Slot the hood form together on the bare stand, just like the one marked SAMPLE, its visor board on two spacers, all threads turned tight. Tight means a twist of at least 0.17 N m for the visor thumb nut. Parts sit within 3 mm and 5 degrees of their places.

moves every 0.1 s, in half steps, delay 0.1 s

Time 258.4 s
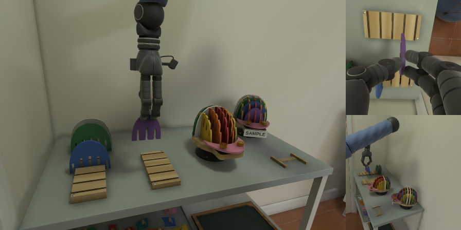C519 R485551398500600495532496405000t500488676i515511678m485510678e570424450

R615460541
R615464541
R617468542e617482537
R619470543500498496500e621484533
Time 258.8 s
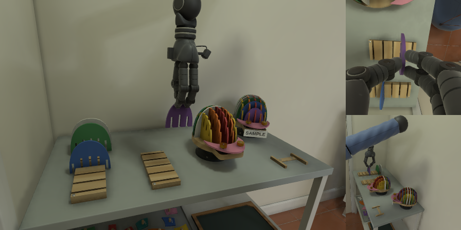C519 R509543408500600494532495406000t500488676i515511678m485510678e595419461

R619472543e624492532
R617478542e626504530
R615486541499500497500i500483492m500482492e627508524
R601500535e609516519
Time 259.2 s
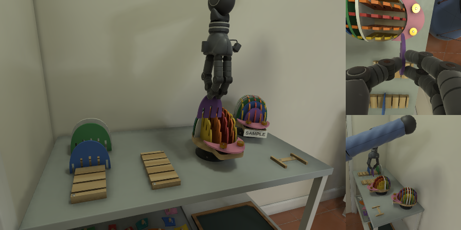C519 R538538419501600494533494406000t500488676i515511677m485510678e629417469

R578508527e583518514
R546522515
R519528506
R504522500
